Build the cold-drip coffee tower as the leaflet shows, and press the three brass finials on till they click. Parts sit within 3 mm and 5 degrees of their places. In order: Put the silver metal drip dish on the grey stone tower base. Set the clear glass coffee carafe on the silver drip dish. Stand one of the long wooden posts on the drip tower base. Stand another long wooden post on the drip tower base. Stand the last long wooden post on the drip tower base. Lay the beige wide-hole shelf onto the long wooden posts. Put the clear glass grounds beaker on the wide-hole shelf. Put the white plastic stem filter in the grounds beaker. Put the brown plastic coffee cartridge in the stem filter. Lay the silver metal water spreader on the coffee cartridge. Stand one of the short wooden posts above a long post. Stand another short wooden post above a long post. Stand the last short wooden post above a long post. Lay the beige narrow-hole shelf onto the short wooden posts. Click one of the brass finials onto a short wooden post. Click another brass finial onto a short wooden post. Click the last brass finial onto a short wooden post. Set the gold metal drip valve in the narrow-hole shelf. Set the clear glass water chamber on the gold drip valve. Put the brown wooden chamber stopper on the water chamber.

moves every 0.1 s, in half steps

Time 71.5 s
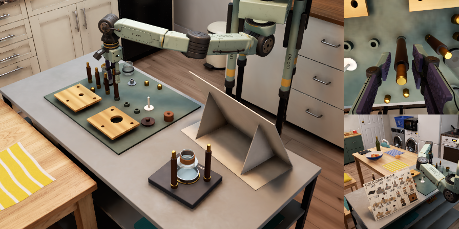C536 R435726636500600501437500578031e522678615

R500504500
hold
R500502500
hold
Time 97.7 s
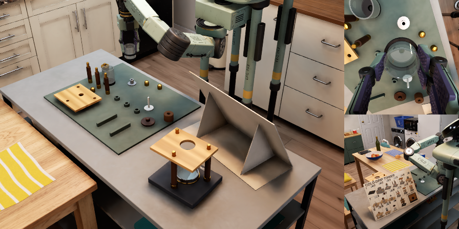C536 R451700659499600501595500532048e500664588

R531440400
R536460391e594502463
R538478390e603500466
R540488386e616496472
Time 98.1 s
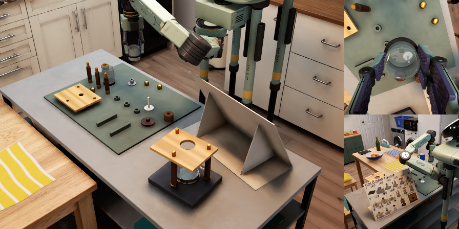C536 R459693636500600501595500532048e518664580

R541490389e610500480
R543494390e607498490
R545494390e602500496
R545494390e598496504
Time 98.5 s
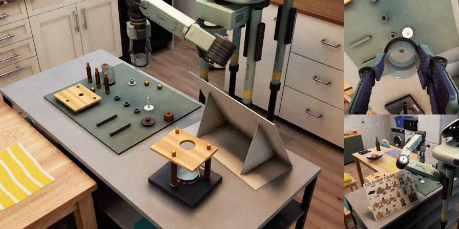C536 R467692614500600500595500532048e540664577

R545494389e591498509
R547496390e584492514
R546498391e576494517
R546498391e567488522
